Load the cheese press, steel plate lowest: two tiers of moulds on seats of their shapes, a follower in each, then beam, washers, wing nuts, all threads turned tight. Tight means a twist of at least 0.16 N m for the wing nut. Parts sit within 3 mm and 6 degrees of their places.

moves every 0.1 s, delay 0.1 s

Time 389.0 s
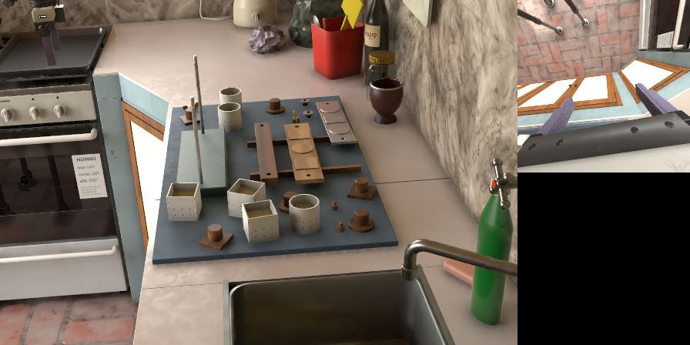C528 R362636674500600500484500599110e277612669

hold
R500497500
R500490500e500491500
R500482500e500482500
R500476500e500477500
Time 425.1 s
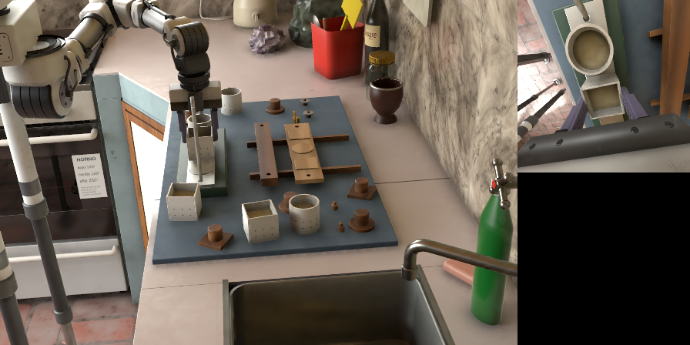C528 R454670612499600500600501506057e400610685

hold
hold
hold
hold
R500500500500500500510
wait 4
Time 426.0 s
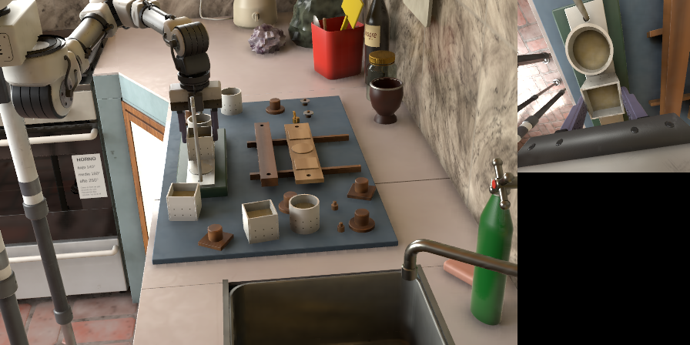C528 R454670612499600500600501506061e400610685

hold
R500499500
R500492500
R500482500
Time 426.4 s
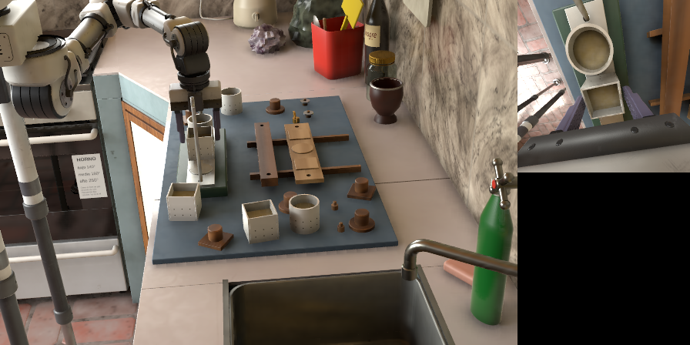C528 R454669612499600500600501506067e400610685

R499468504
R498458510501500500479e488483498
R495459522e477487501
R493466534500500500500e468496505
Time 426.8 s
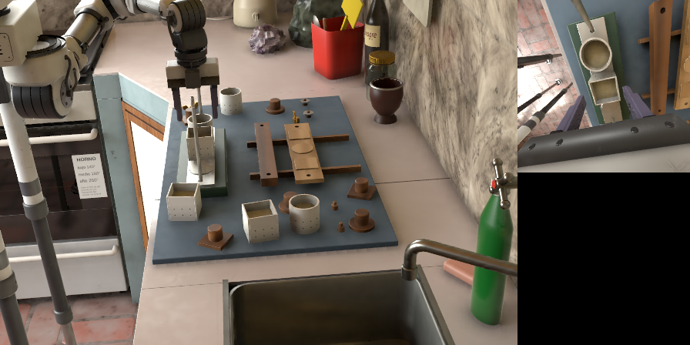C528 R453652617500600501600500506067e394605685

R491478544e462506507
R490490550e460511507
R490499552e455502502
R489504552e456499499
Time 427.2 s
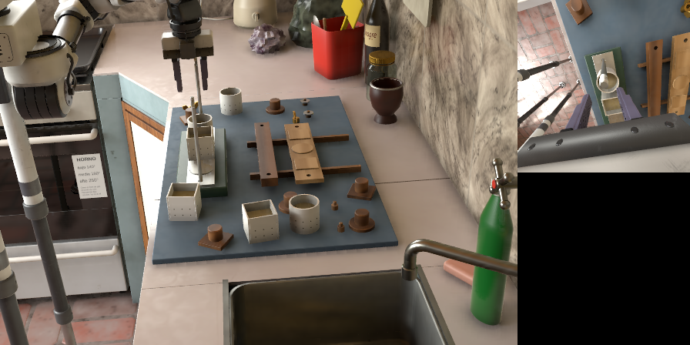C528 R450647637500600500600500506046e376607687

R489507551e461507500
R489509551e464501496
R490513551e468500495
R490517549e475508497
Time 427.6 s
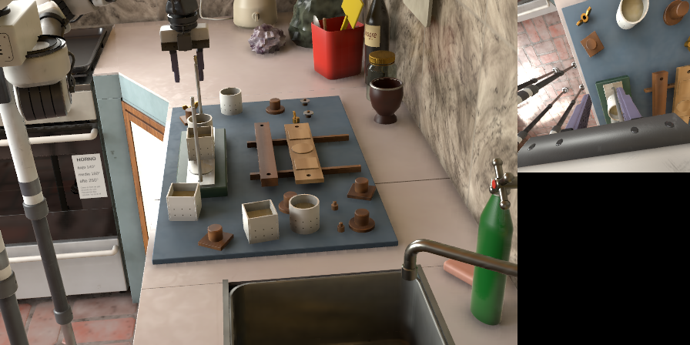C528 R446650657500600500600500506046e364608687

R491525543e480518500
R492533536e484522501
R495535525e489522502
R497533514e494520502
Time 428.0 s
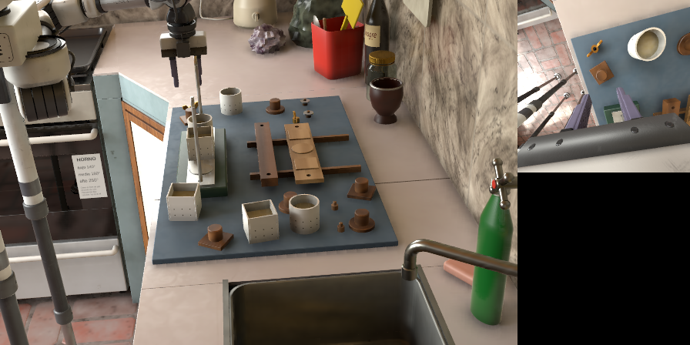C528 R443662675499600500600501506046e354614687

R499526505e497512501
R500517501
R500508500
hold
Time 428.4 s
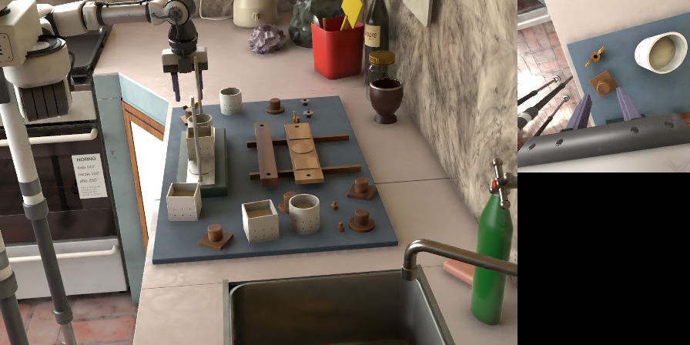C528 R442671677499600501600501506046e353620688

hold
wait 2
R500506500
R500512500
R500516500
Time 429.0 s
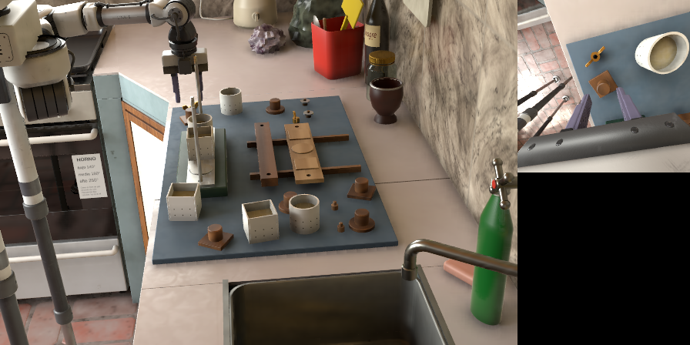C528 R442673677499600501600501506046e352622688

R499516500
R499514500
R500509500
R500505500
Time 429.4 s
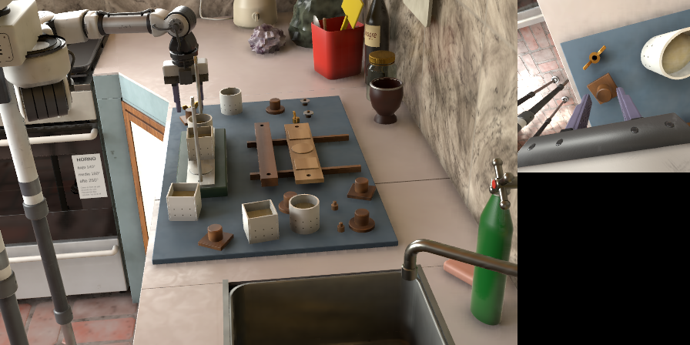C528 R442679677499600501600501506046e352625688

R500502500
hold
R500500500500500500473
hold
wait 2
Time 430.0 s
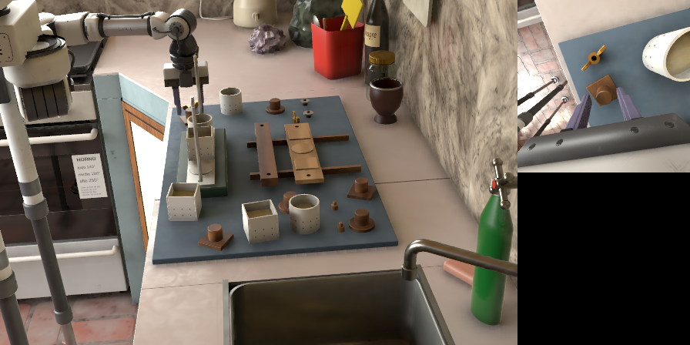C528 R442680677499600501600501506046e352626688

hold
hold
hold
hold
R501491499500500500492
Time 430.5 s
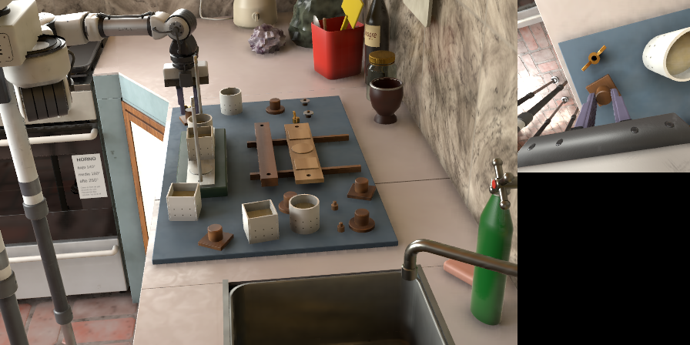C528 R442680677499600501600501506027e352626688

R503480498e503488500
R512472492500502500500e515482502
R523469484501503501500e529478504
R532472477501504502500
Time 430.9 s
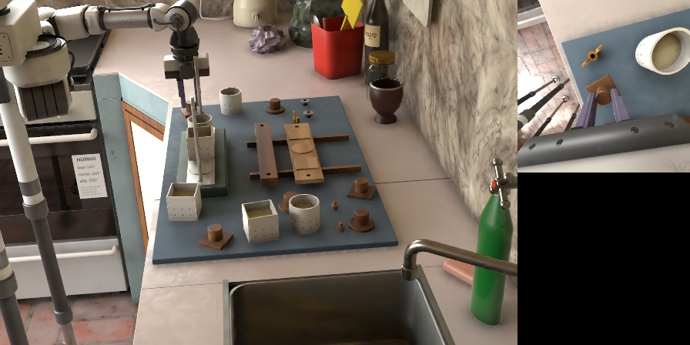C528 R444673676499600501600501505027e355621688

R538478473501505502500
R541483472501505502500
R541486471501506502500e553486498
R540487469500506501500e552486494
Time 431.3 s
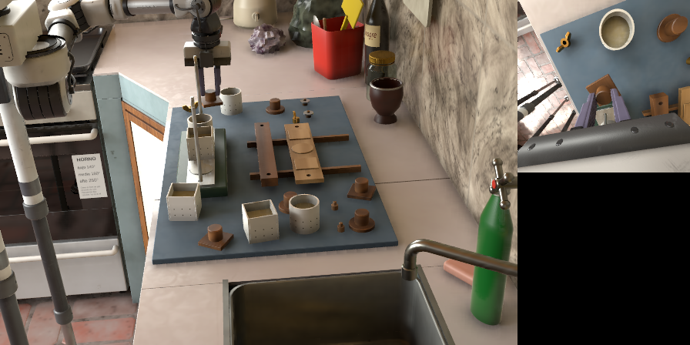C528 R460663664497600503600503498027e375614689

R538487466501506501500e550487491
R530486461501506502500e546488489
R519485457501507502500e538487488
R504486459501507502500e525488490
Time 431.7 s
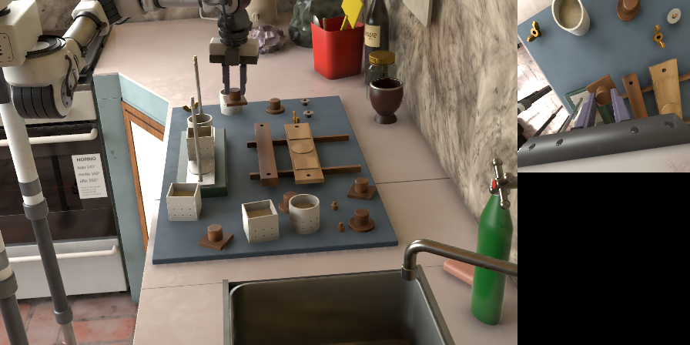C528 R475657649494600505599506489027e397608685

R492488463501506502500e514489492
R487491472501504501500
R488494481
R491497488500501501500
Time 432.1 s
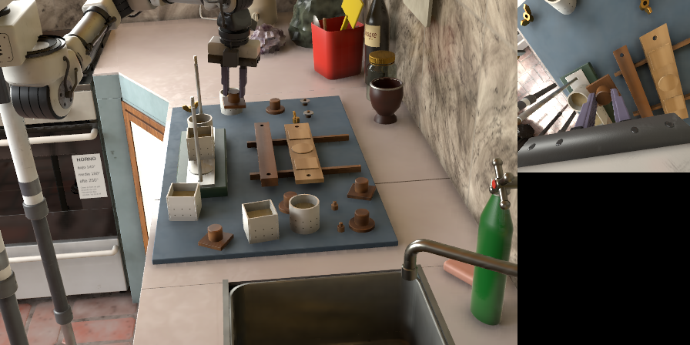C528 R473652633492599507598509481027e404603681

R493498491500501501500
R488497487500502501500
R481495479500503501500
R474496471501504501500e500490496
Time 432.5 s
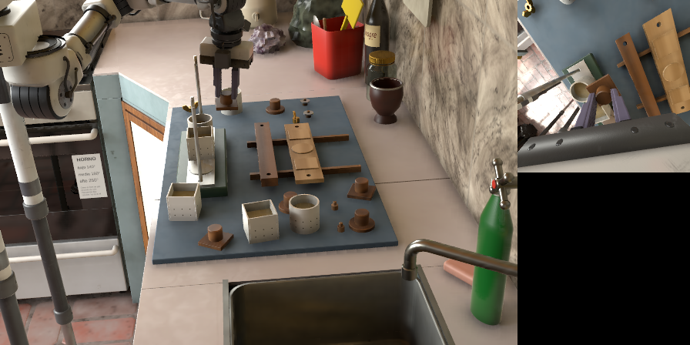C528 R468650626491599508597510478027e404602681

R470499466501505502500e502488495
R474507470501505502500
R481515478
R489517488500501501500
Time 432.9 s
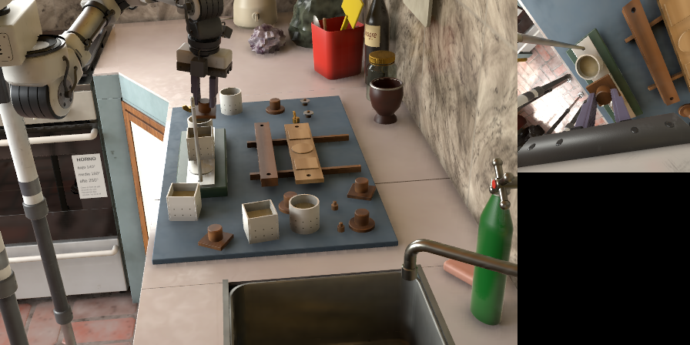C528 R457650615490599510595512472027e405599679

R495513495
R499507498
hold
hold
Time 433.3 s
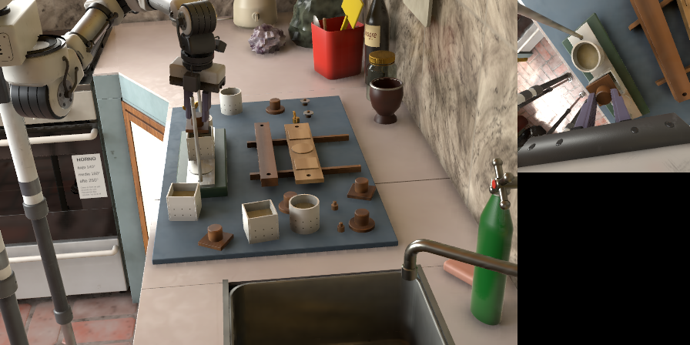C528 R454656612490599511595513472027e406601679

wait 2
R500501501
R501504501500499500500
R501505500
R502504498
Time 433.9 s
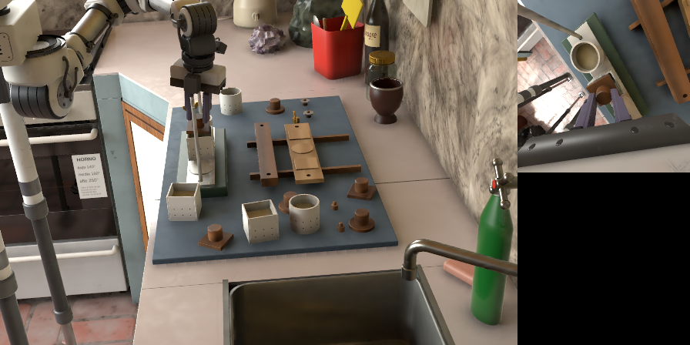C528 R454657612490599510595513472027e406601679

R503504498
R502504499498500498500e496502502
R500504500496500495500
R499504501495500494500
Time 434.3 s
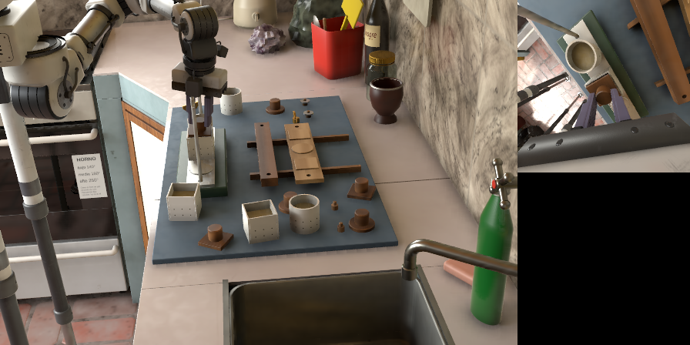C528 R455659611493599508596509472027e405603680

R499504501495500494500
R499504501495500495500
R499505501497500497500
R500505501
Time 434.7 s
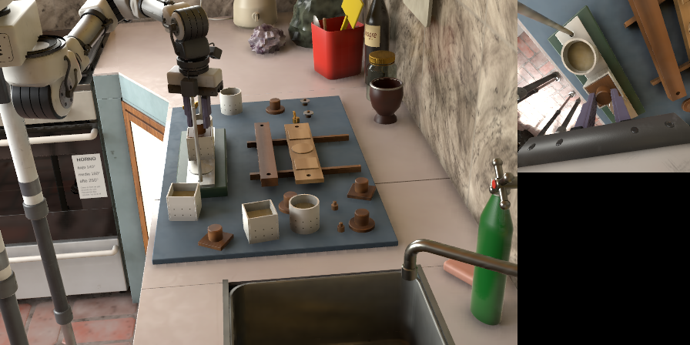C528 R454661612499600501596501472027e400607684

R500505500
R500506500
R500506500
R500504500
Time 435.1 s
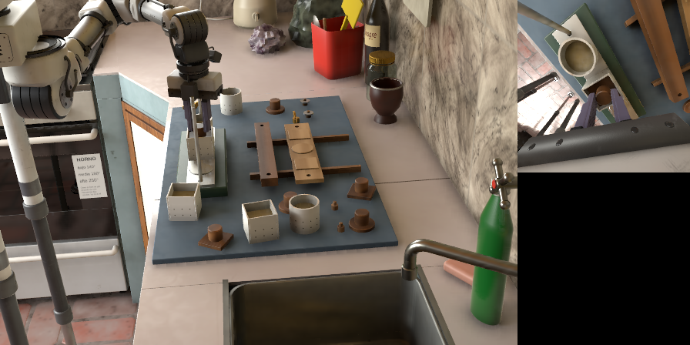C528 R454663612499600501596501472027e400609684

R500500500
hold
hold
hold
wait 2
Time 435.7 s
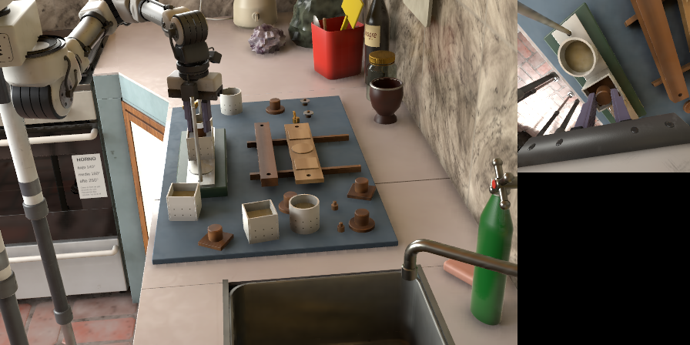C528 R454663612499600501596501472027e400609684

R500500500500500500510
hold
hold
hold
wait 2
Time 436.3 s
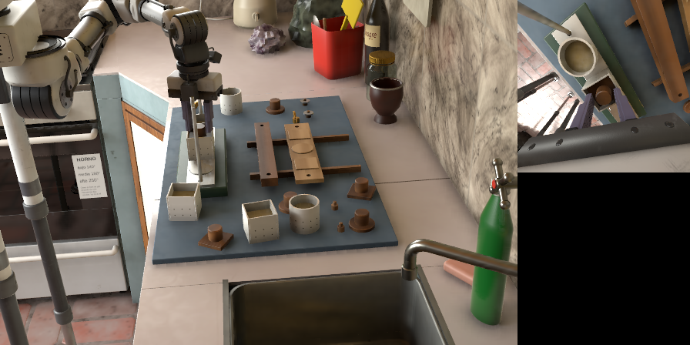C528 R454663612499600501596501472037e400609684

R500498500
R501490499
R504482496500500500509
R514478486
R526480475e535483482
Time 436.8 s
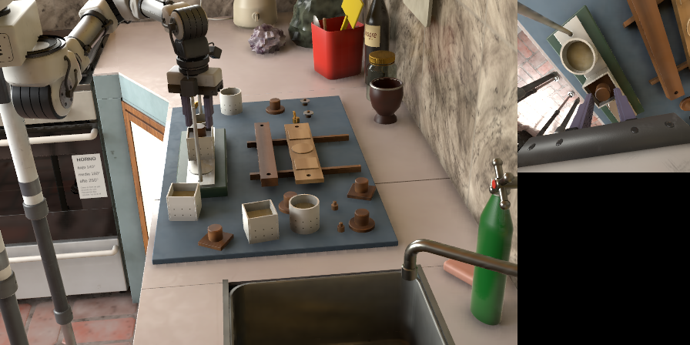C528 R455659611500600501596501472037e401607683

R533488467e544483476
R536497463e548490473
R537503462e547494471
R538506462
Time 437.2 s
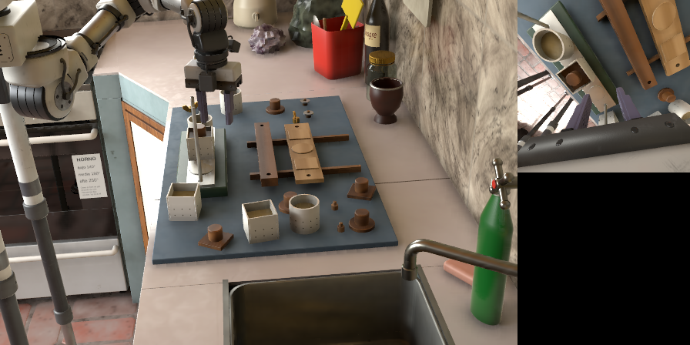C528 R468654598499600501596501472046e418601673

R538508462
R537509462
R537510463499500499500e536504465
R537511463e533504464
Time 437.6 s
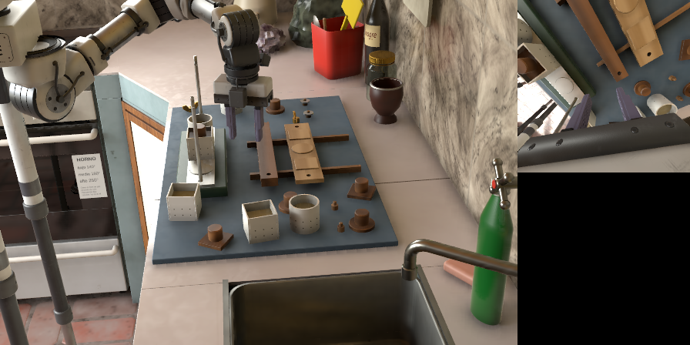C528 R483656581499600501596501472046e437602659

R536514464
R534519467
R526523475500500499500
R517525484
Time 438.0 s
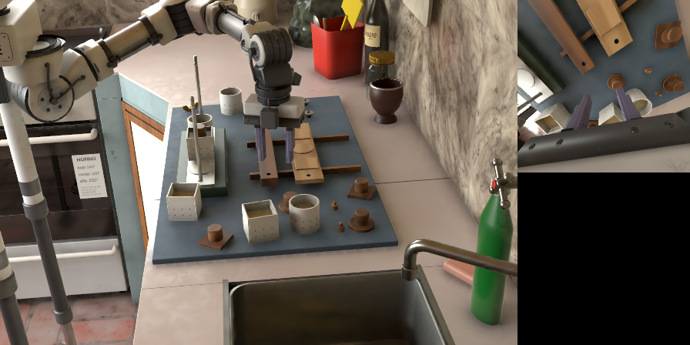C528 R498662565500600500596500472046e450605642

R509521492e506509493
R503515497
R501507500
hold
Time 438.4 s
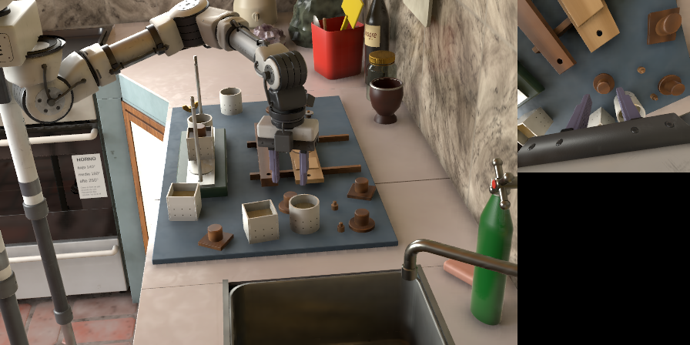C528 R503670560501600501596500472046e454610637

hold
hold
Re499496500
R499501500e496483497
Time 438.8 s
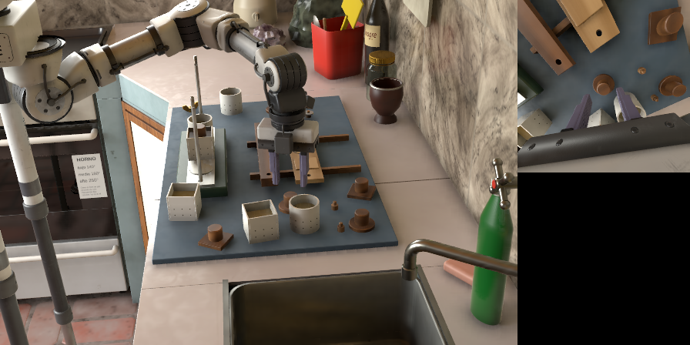C528 R503671560501600500596499472046e454610637

Re494472493
Re492467490
R500500500e492467488
Re492469486
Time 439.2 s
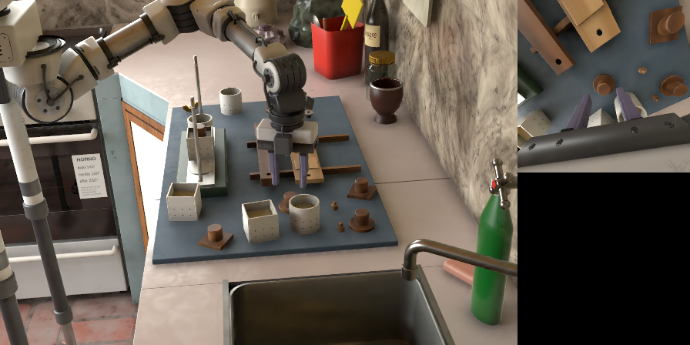C528 R503671560501600501596499472046e452600635

R499500500e492471484
R499500500e493477486
Re496488492
hold
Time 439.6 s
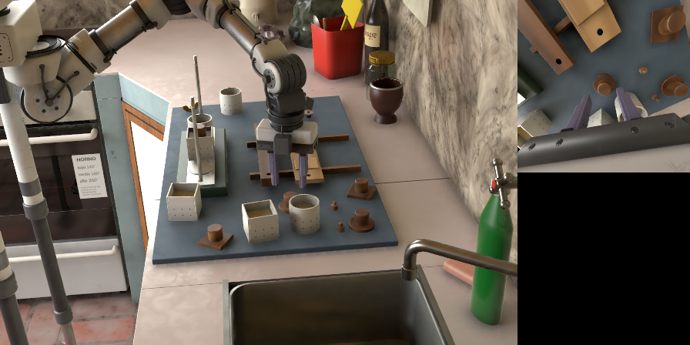C528 R503671560502600501596499472046e448588629

hold
hold
R500506500
R501512500e506512504
R501516500e509520507
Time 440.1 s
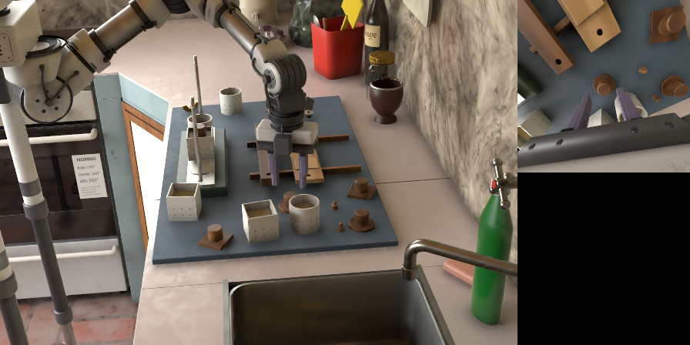C528 R503673560502600500596499472046e449589629

R501516500e508522508
R500513499e506518506
R500509500e505513504
R500504500
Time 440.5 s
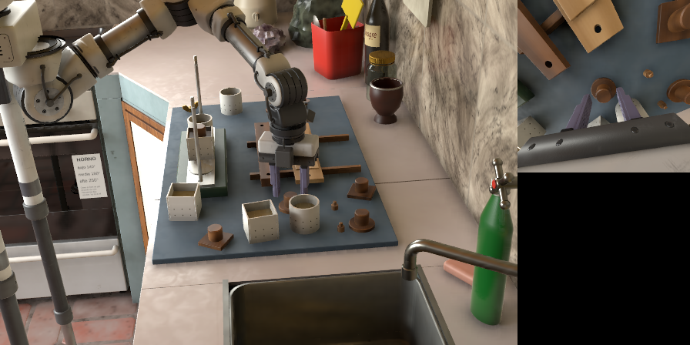C528 R503679560501600500596499472046e452597632

hold
hold
R500500500500500500474
hold
hold
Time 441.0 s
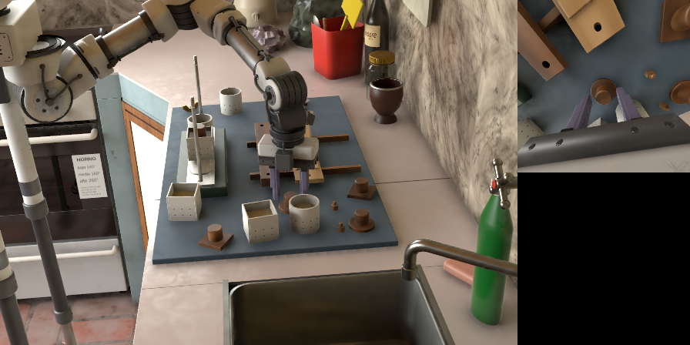C528 R503680560501600500596499472046e452597632

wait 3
R500500500500500500492
hold
hold
R499490501e499503504
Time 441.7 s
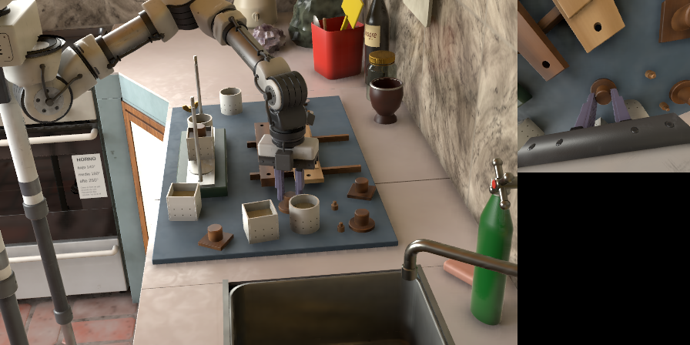C528 R503680560501600500596499472027e452597632

R498479503e498506510
R490471514500500501500e493509523
R481467525500500503500e488514534
R475470535500500503500e483519541
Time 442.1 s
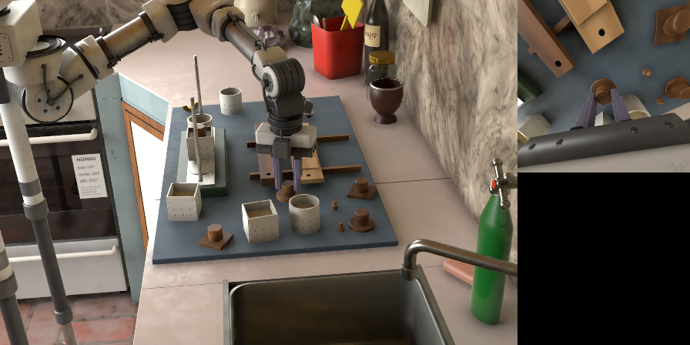C528 R500670564500600500596500472027e449601641

R471476540500500504500
R469482542500500504500
R467484543500500504500
R466486543500500505500e463493534
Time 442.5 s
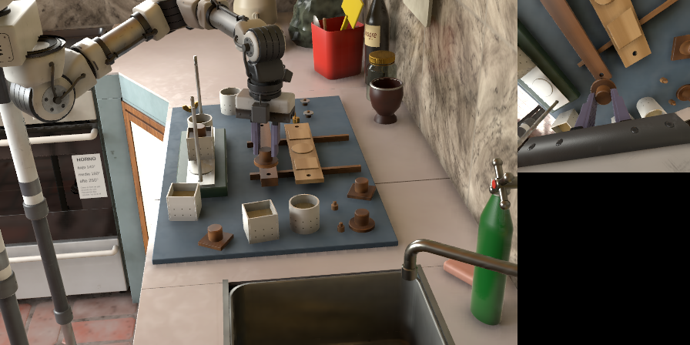C528 R488661581496600500596504472027e437603659

R467487544500500505500e461493531
R467487544500500505500e459495529
R466486543500500504500e457497527
R466486544500500504500e456499525
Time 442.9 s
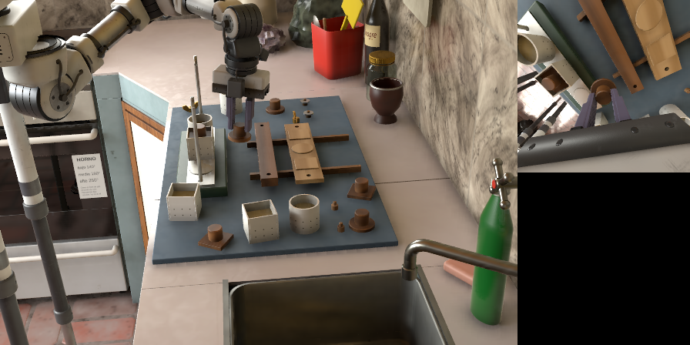C528 R474655601489599500596510472027e420601672

R467488544500500505500e455501523
R467491544500500505500e455503520
R467495542500501504500e453499515
R472504536500501504500e458499512
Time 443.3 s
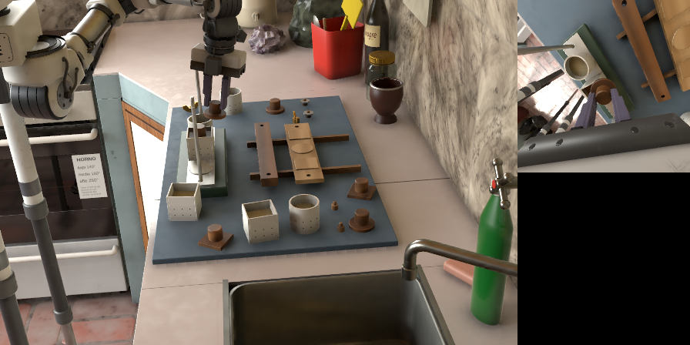C528 R462650617485599500595515472027e405601680

R479513528500500503500e470505509
R489516516e484508506
R496514506500500501500
R499508501
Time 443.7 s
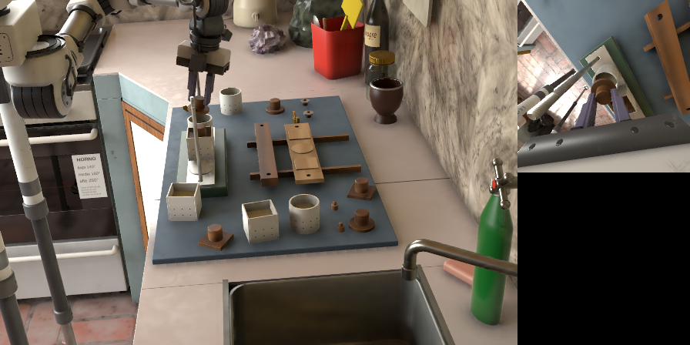C528 R454654630481598500594518472027e392603685

hold
hold
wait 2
R500501500
R499504500
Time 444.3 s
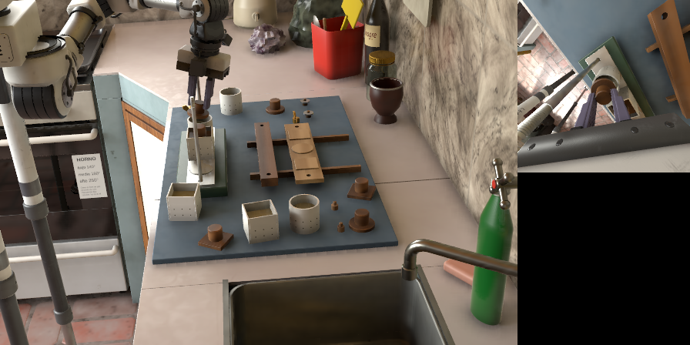C528 R453656630480598500594519472027e392604685

R500505500
R503504500
R504504500500500499500
R501504500501500495500
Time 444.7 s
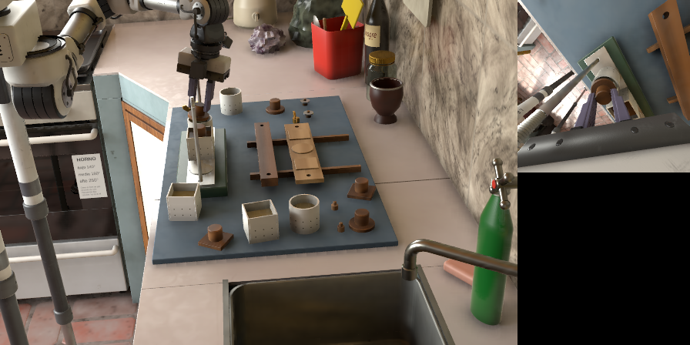C528 R454658630480598500594519472027e392605685

R498504500501500492500
R498503500501500490500
R498503500500500491500e482502503
R498503499500500491500
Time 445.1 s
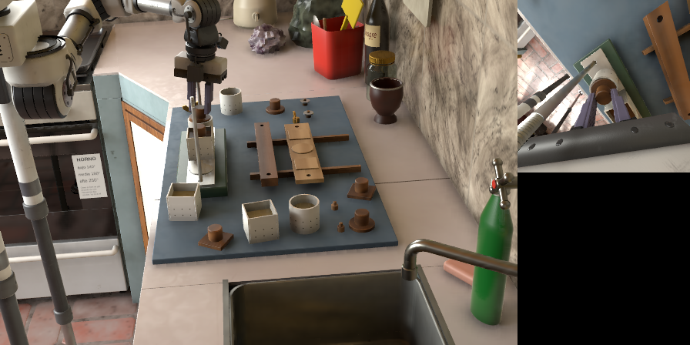C528 R454660630491600501596509472027e388607686

R498504500500500493500
R499505500
R500506500
R500506500
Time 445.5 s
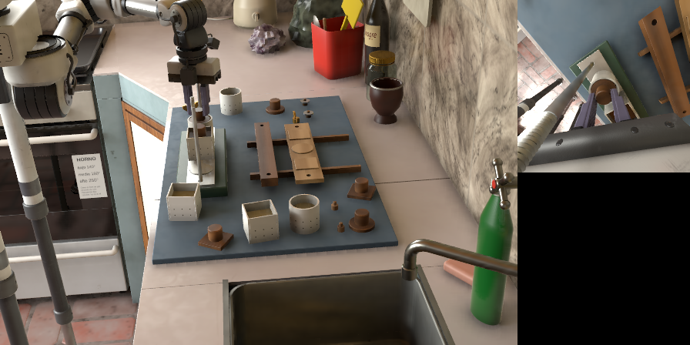C528 R453662630500600500596500472027e382609688

R500505500
R500504500
R500503500
R500500500
